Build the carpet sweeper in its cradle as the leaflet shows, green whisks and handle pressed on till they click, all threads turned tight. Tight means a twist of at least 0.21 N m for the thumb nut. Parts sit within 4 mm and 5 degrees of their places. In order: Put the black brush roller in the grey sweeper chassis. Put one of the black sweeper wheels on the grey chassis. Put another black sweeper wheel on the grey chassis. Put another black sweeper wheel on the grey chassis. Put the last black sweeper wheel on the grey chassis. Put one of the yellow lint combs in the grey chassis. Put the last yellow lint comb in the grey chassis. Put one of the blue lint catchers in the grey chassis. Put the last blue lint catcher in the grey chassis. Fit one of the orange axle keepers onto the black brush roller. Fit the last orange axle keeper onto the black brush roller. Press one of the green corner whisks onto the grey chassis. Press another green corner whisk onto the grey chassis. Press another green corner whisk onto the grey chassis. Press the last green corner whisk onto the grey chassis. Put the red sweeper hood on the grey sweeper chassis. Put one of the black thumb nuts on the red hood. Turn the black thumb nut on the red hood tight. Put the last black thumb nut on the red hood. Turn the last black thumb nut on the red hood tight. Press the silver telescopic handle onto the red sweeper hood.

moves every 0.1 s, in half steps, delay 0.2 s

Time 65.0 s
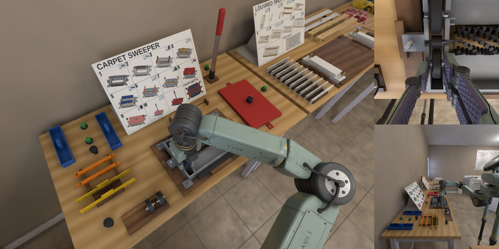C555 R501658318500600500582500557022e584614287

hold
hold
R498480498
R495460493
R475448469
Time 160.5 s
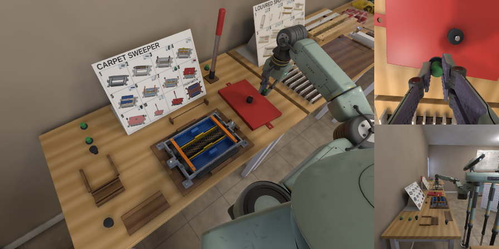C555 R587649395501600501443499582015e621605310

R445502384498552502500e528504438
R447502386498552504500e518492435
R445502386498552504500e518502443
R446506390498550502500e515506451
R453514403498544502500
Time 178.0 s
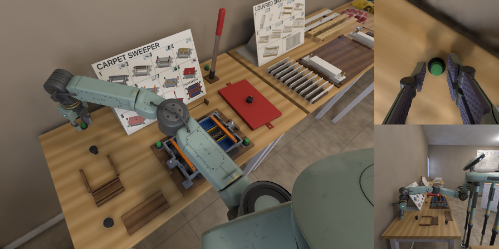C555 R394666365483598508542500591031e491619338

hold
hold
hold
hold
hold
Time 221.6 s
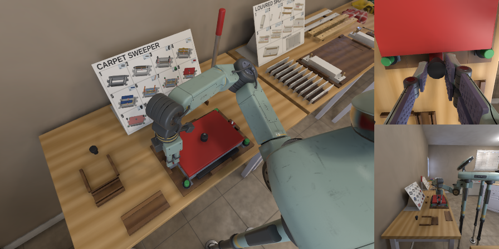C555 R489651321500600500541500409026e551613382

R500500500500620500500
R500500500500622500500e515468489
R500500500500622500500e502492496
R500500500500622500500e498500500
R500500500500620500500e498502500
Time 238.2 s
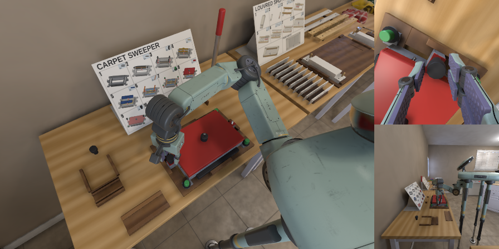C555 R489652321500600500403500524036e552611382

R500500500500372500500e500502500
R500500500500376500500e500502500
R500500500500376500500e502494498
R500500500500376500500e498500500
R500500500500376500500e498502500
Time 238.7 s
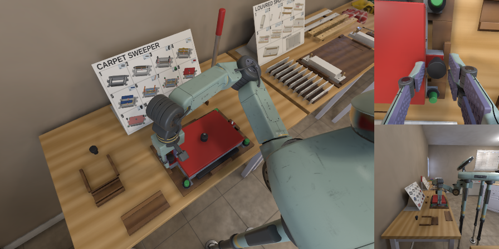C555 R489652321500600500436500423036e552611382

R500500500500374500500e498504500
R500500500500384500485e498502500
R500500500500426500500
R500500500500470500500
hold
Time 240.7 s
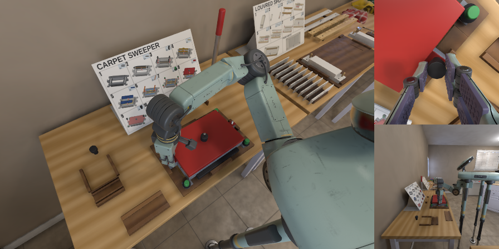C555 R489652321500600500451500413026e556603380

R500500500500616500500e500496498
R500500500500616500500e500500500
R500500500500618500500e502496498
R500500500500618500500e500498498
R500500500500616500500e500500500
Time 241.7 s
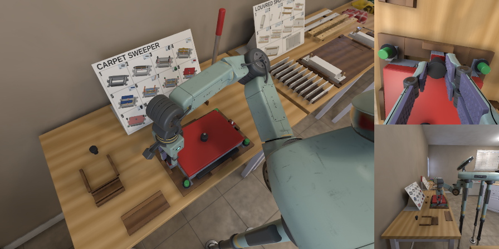C555 R489652321500600500445500584026e556604380

R500500500500564500500e498508504
R500500500500550500500
R500500500500546500500e504494498
R500500500500546500500e504494498
R500500500500546500500e496512504
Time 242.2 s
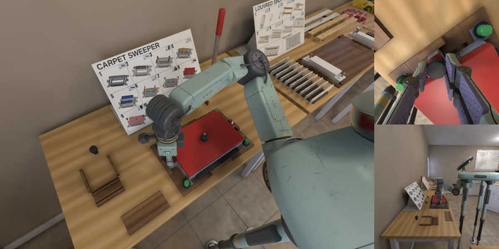C555 R489652321500600500509500600026e556603380

R500500500500546500500
R500500500500548500500e504492498
R500500500500548500500e504492498
R500500500500544500500e495512506
R500500500500534500500
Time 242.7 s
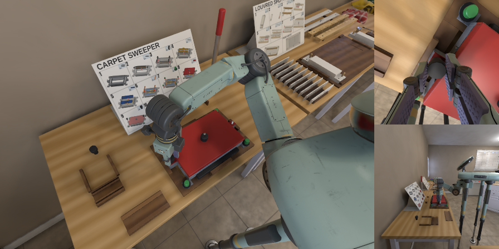C555 R489652321500600500548500588026e556603380

R500500500500492500500e502494498
hold
hold
hold
hold
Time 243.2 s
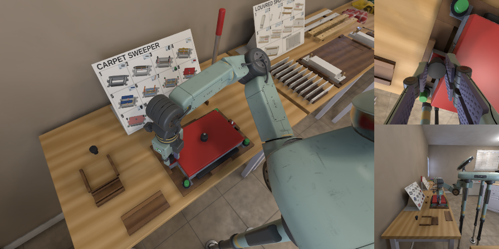C555 R489652321500600500556500583026e556603380

R500500500500498500510
R500500500500498500509
hold
hold
hold
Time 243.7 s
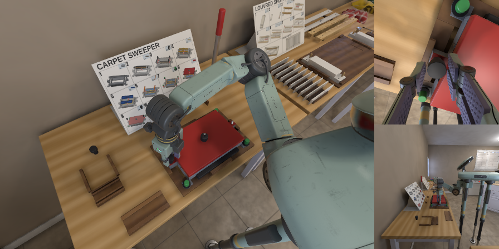C555 R489652321500600500555500583035e556603380

hold
R500478500
R493460505
R469458529500506500500
R441472552500514500503
R412486556500520500500
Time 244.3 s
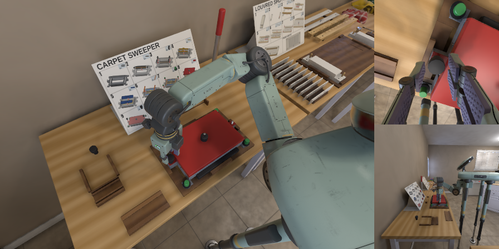C555 R486646323500600500556500583035e556601379

R395494546500526500504
R384500531502528500500
R384502519502528502500e416502460
R378502510502528502500e406508451
R379502504502528502503e407510445
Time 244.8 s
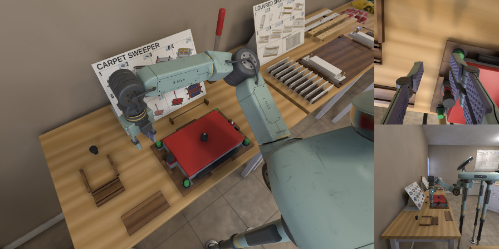C555 R460644333501600500573500569040e540600372

R377502502502530502500
R379504500502530502500
R383512501502528502500
R383520501502526504500
R403536501502524504500
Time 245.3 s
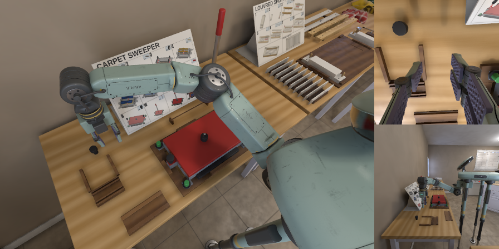C555 R430645334502600500587499549043e515604354

R432546501502520502500
R458546502502512502500
R480536500
R492520499
hold
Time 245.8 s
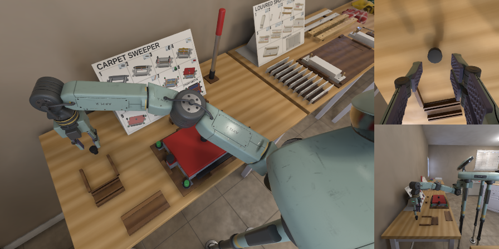C555 R414654334501600500593499536043e502611340

hold
hold
R500516502500502500500
R500532504
R500540504500502500500
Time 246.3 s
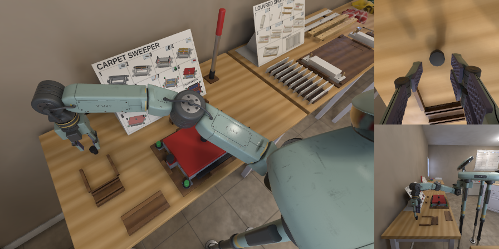C555 R414656334500600500593500536043e503612341

R500536502
R500524500
R500516500
R500508500
hold
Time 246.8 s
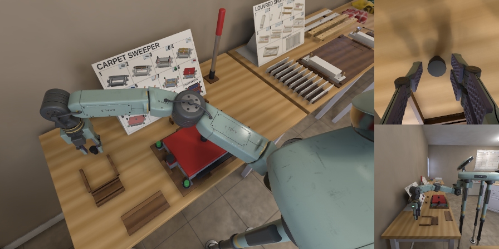C555 R414664335500600500594500535043e503615344

hold
R500500500500500500478
hold
hold
hold
hold
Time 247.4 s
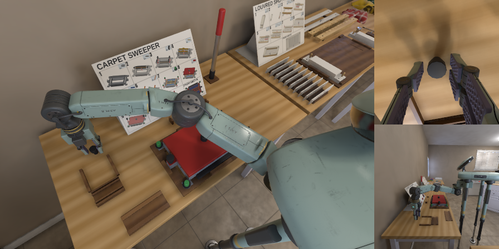C555 R414664335500600500594500535033e503615344

hold
hold
R500500500500500500492
hold
hold
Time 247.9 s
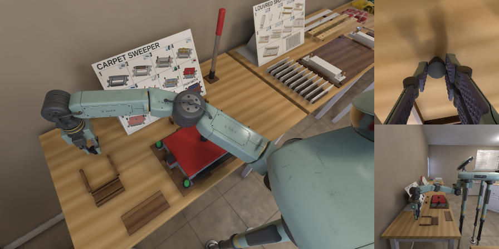C555 R414664335500600500594500535026e503615344

R500500500500500500504
hold
hold
R502476500
R506452501500496500500
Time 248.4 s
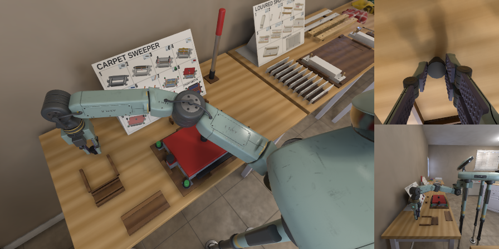C555 R414664335500600500594500535026e503615344

R524422504500486500500
R545412508500474500500
R575420517500466500500
R598442522500462498500
R616468525498460498500
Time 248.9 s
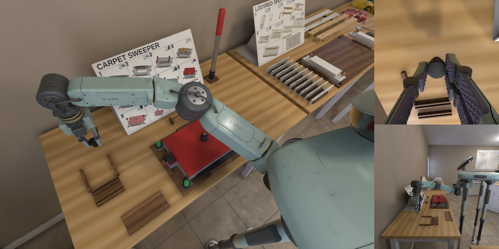C555 R423647337499600501587500549026e510606349

R622484526498460498500
R622496526498460498500
R622500526498460498500
R622502526498460498500
R622502526498462496500e605512554
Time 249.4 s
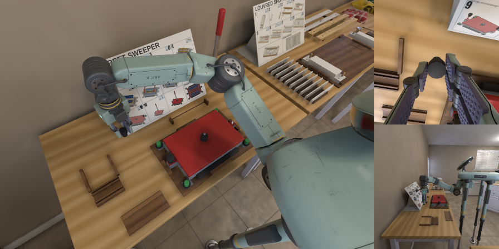C555 R453642343499600501564500576026e538600371

R622500526498462496500e604520548
R624500526500460498500
R626500526500460498500
R624502526498460498500
R620502526498460496500e611528519
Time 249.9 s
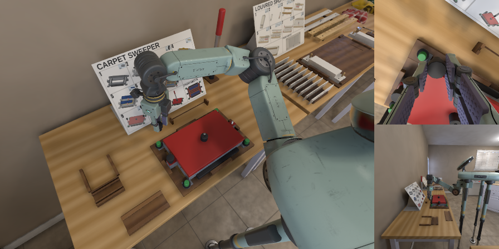C555 R485642350499600501534499594026e566604383

R622502526498460498500e622514504
R622500526500462498500e627508492
R622500526500462498500e633502477
R624500528498460498500e640500463
R624500526498460498500e637502451
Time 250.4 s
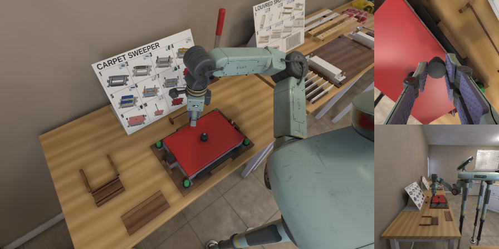C555 R516642357499600501501499600026e598608383

R616502523498462498500e631498438
R608506523500466498500e619506435
R588510521500474498500e597502437
R569514515500480498500e573508449
R547518511498488498500e550504461
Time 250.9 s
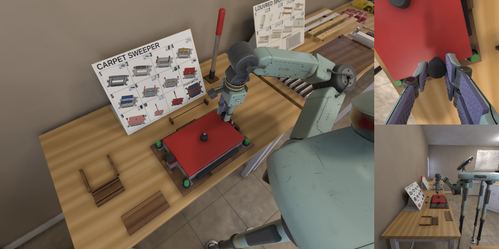C555 R544643363499600501470499596026e630609369

R524520504e528504477
R508514503e511498489
hold
hold
hold
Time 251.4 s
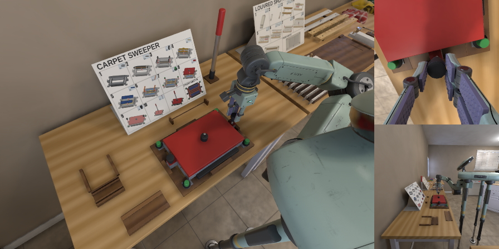C555 R550647364500600500465500594026e637610363

hold
R500500498
R502502498502500502500
R502506498
R500508500
R500510500
R500510500
R500510500
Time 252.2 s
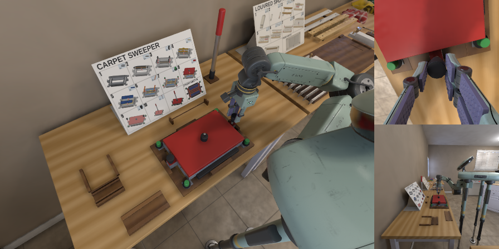C555 R550648364499600501465499594026e638611362

R500508500
R500508500
R500508500
R500506500
hold
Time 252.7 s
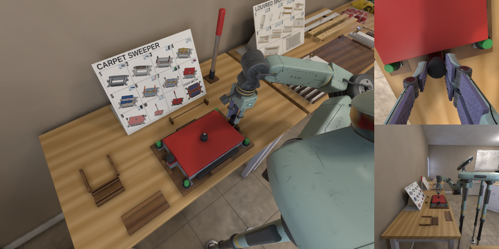C555 R551651364499600501465499594026e638612363

hold
R500502500500548500500
R500502500500596500500
R500502500500620500500e508436455
R500502500500620500500e503464474
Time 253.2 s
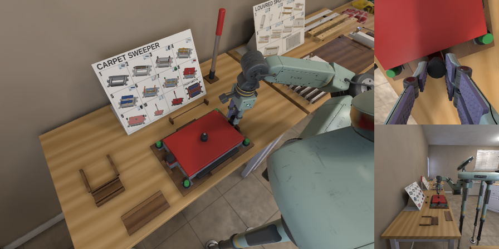C555 R551651364499600501497499600026e640606359

R500500500500622500500e499486492
R498500502500622500500e498496500
R500500502500624500500e498500502
R500500502500624500500e498502504
R500500502500622500500e500504504
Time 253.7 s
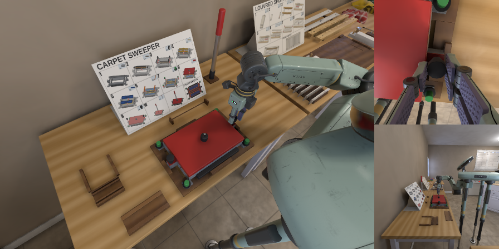C555 R550651364500600501587500549026e640601355

R500500502500624500500e500504504
R500500502500622500500e500502502
R500500502500624502500e502498498
R502500502500624500500e503492494
R502500502500608500510e503490490
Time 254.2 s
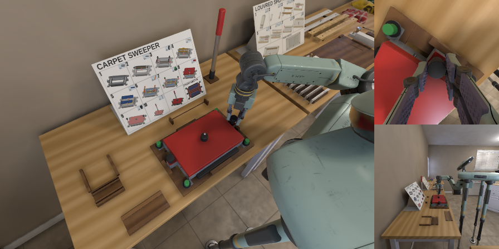C555 R550651364500600500585500447026e639601356

R502498500502528500500e501518510
R502498500500438500500
R500500500500390500500
R500502500500380500500e493550533
R500502500500378500500e497522514
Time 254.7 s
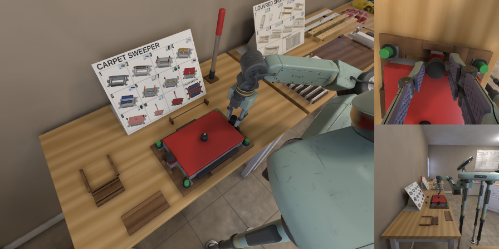C555 R550651364500600500583500445036e639608361

R500500500500378500500e500502502
R500500500500380500500e500498500
R500500500500380500500e500498498
R500500500500378500500e500504502
R500498500500378500500e500504502
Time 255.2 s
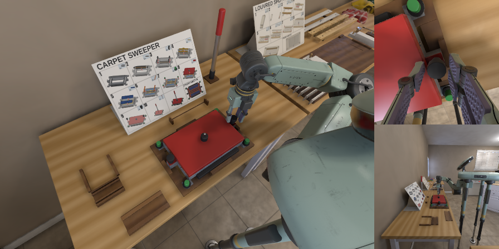C555 R550651364500600500588500547036e638611362

R500500500500378500500e500498500
R500500500500378500500e500494496
R500500500500378500500e500494496
R500500500500382500500e500498498
R500500500500382500500e500504504
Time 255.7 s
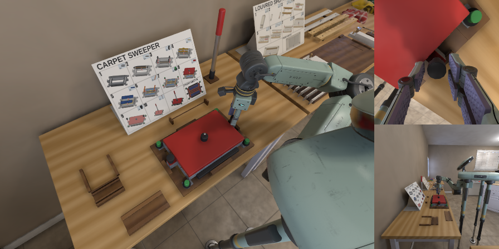C555 R550651364500600500500500600036e638611362

R500500500500380500500e500504504
R500500500500378500500e500500500
R500500500500380500500e502496496
R500500500500380500500e502496496
R500500500500378500500e500506504
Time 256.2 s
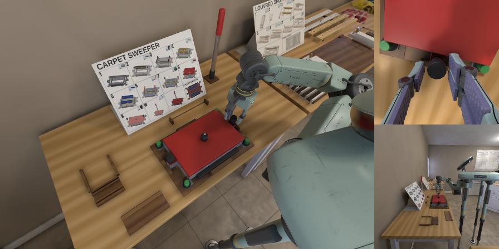C555 R550651364500600500413500549036e638611362

R500500500500378500500e500506504
R500500500500380500500e500500500
R500500500502382500500e500494496
R500500500500380500500e498504504
R500500500500378500500e497514510
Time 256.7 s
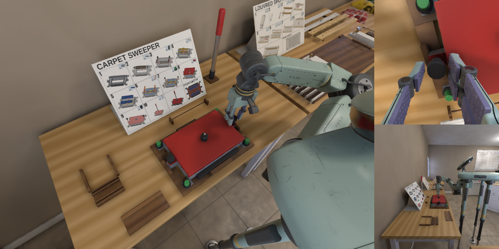C555 R550651364500600500415500448036e638611363

R500500500500386500485e492532521
R500500500500426500500
R500500500500468500500
hold
hold
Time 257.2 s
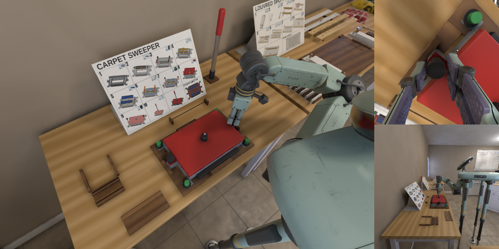C555 R550651364500600500475500403027e637617366

R500500500
R500500500500500500493
R500500500500500500504
hold
hold
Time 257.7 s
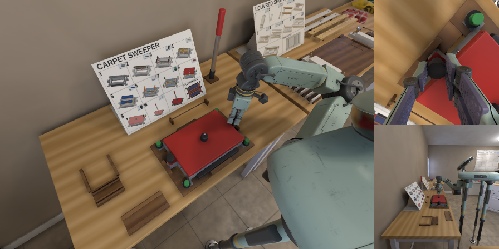C555 R550651364500600500475500403026e637617366

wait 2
R500500500500548500500
R500500500500596500500e514436457
R500500500500618500500
R500500500500618500500
R500500500500618500500e503460472
R500500500500620500500e499486492
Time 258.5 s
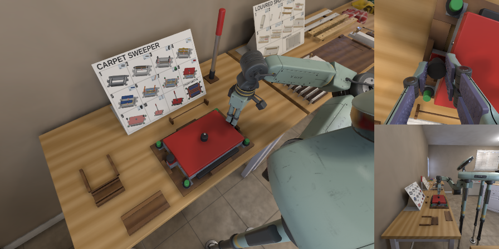C555 R550651364500600500422500437026e640604357

R500500500500620500500e498502504
R500500500500620500500e500504504
R500500500500620500500e500506504
R500500500500622500500e500506504
R500500500500618500500e501494494
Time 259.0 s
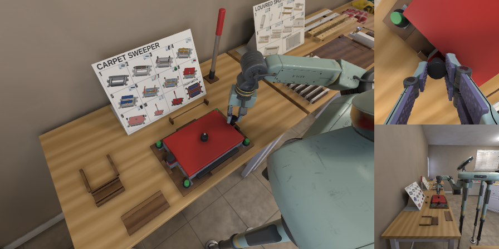C555 R550651364500600500407500538026e640602356

R500500500500620500500e501490492
R502500500500620500500e500496496
R502500500500620500500e502504502
R502500500500620500500e500506504
R500500500500620500500e500504504
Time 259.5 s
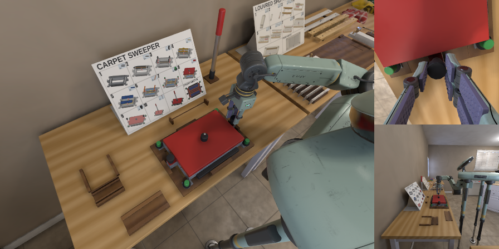C555 R550651364500600500488500599026e640602356

R500500500500620500500e500502502
R500500500500620500500e502500500
R500500500500622500500e502500500
R500500500500620500500e502498498
R500500500500620500500e502496496
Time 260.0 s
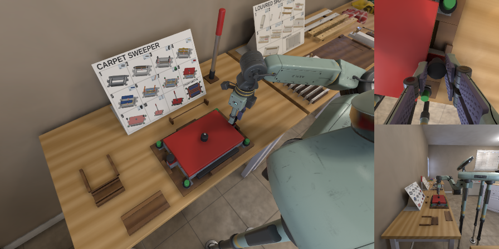C555 R550651364500600500581500559026e639602356

R500500500500622500500e502500498
R500500500500622500500e502502500
R500500500500618500500e502502500
R500500500500622500500e503494494
R500500500502604500510
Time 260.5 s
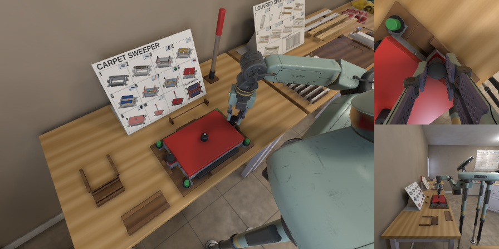C555 R550651364500600500591500458026e639602356

R500500500502526500500e502500500
R500500498500438500500
R498502500498390500500
R500502500500382500500e490556539
R500500500500382500500e494528520
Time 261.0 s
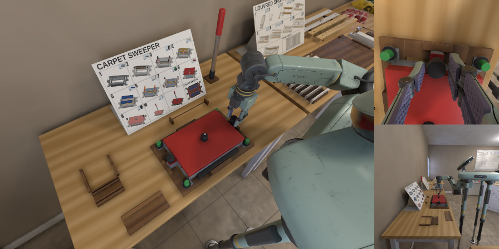C555 R550651364500600500580500440036e639607360

R500500500500380500500e497514510
R500500500500378500500e498506504
R500500500500378500500e500500500
R500498500500380500500e500492496
R500498500500378500500e500492496
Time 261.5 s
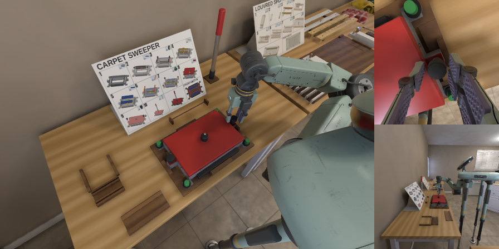C555 R550651364500600500592500540036e638612363

R500500500502378500500e500508504
R500500500502382500500e498508504
R500500500500378500500e502502500
R500500500500380500500e500494496
R500500500500378500500e500492496
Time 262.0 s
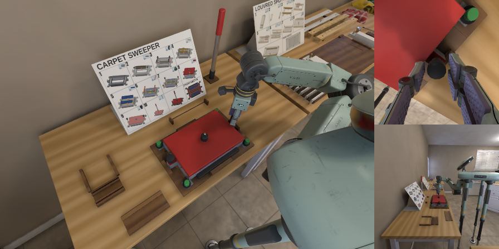C555 R550651364500600500509500600036e638612363

R500502500500380498500e498502504
R500500500500378498500e497506506
R500500500500380500500e500504502
R500500500500380500500e502496496
R500500500500378500500e503492494
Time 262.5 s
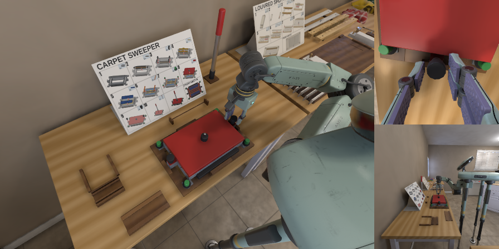C555 R550651364500600500417500555036e638612363

R500500500500380500500e500500500
R500500500500380500500e500504502
R500500500500380500500e500504502
R500500500500378500500e500500500
R500500500500380500500e492524517
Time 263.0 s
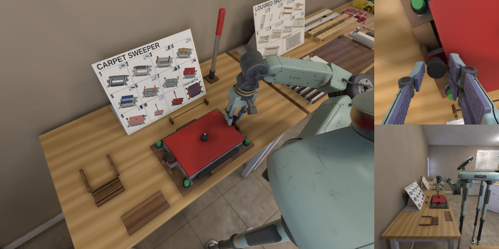C555 R550651364500600500412500453036e638612363

R500500500500388500485
R500500500500426500500
R500500500500472498500
hold
R500500500
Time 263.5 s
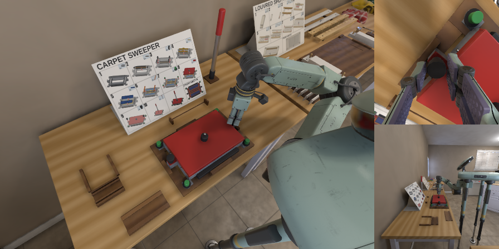C555 R550651364500600500477500403027e636620368

hold
R500500500500500500493
R500500500500500500504
hold
hold
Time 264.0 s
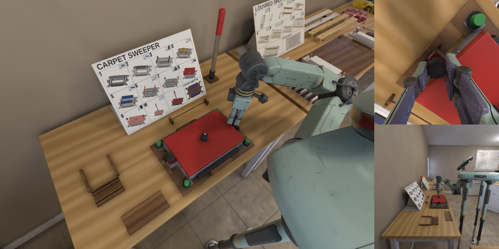C555 R550651364500600500478500402026e636619368

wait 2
R500500500500548500500e512468479
R500500500502594500500
R500500500502616500500e523426448
R500500500500618500500
R500500500500620500500e508444461
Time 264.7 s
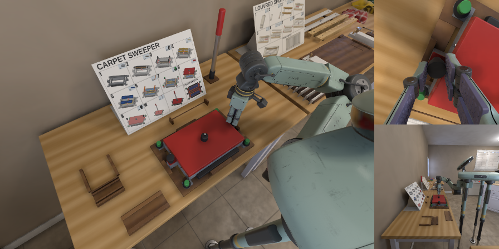C555 R550651364500600500432500427026e639610362

R500500500500622500500e504474480
R500500500500622500500e500494496
R500500500500620500500e501494494
R498500500500618500500e501492494
R498500500500618500500e500498500
